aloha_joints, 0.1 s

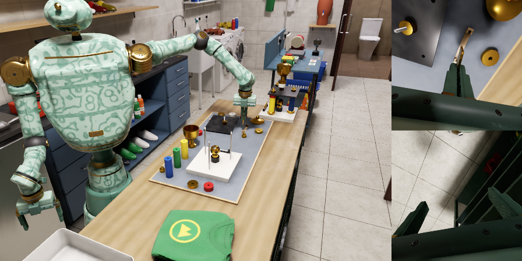R joints 6 2 -3 99 47 -126 48, 374 -235 806, 0 0 -100, 0 100 0, 110. L joints 59 110 -103 76 133 -59 -62, 118 727 956, -1 0 -100, 55 83 0, 3. Torso joints 418. Base. Camera 1295 78 1581, -84 27 -46, 32 95 -3
[1.024, 1.914, -1.790, 1.329, 2.321, -1.032, -1.090, 0.03, 0.109, 0.041, -0.060, 1.723, 0.822, -2.201, 0.844, 1.00, 0.418, 0.000, 0.000, 0.000]

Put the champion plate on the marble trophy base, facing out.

[0.916, 1.917, -1.646, 1.483, 2.248, -1.037, -0.627, 0.00, 0.109, 0.042, -0.061, 1.721, 0.821, -2.198, 0.844, 1.00, 0.418, 0.000, 0.000, 0.000]
